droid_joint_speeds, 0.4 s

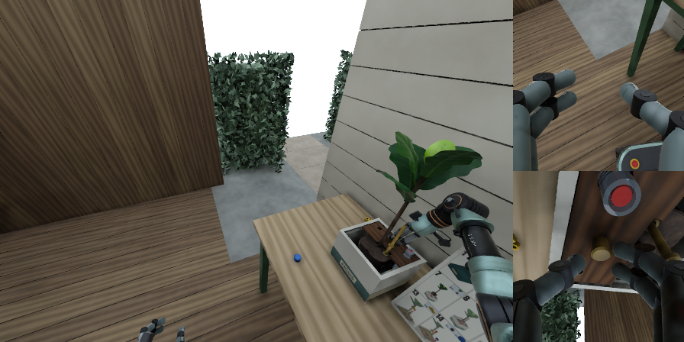R joints 38 42 50 -126 89 26, 579 -537 1002, 26 29 -92, -64 76 6, 25, tips 0 -21 145, 12 22 146, -12 20 147. L joints -57 10 137 1 -29 88, 308 242 955, 77 -6 -63, -17 -98 -11, 42, tips 0 30 146, 12 -29 147, -12 -29 146. Torso joints 833. Base. Head 0 35. Camera 139 -1 1614, 82 0 -57, 0 -100 0

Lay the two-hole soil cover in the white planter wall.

[-0.05, 0.22, 0.40, 0.11, 0.32, 0.00, 0.77, 0.000, 0.000, 0.000, 0.000, -0.003, 0.000, 0.000, 0.000, 0.000, 0.00, 0.00, 0.00, 0.00, 0.00, 0.00, 0.67, 0.000, 0.000, 0.000, 0.000, 0.000, 0.000, 0.000, 0.000, 0.000, 0.000, 0.000, 0.000, 0.000, 0.00, 0.00]
